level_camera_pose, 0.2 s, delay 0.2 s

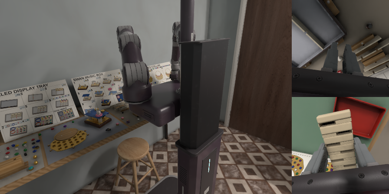R 227 407 1243, -1 100 1, -43 0 -90, 56. L -138 424 1017, 1 100 0, -99 1 17, 16. Base. Camera 497, -3 36 93, 100 7 0
R557602561499600501457500410056 L466606504501600500401501517016 B500500500

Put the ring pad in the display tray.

R536601544498600499494499400046 L447606512500600500429500571016
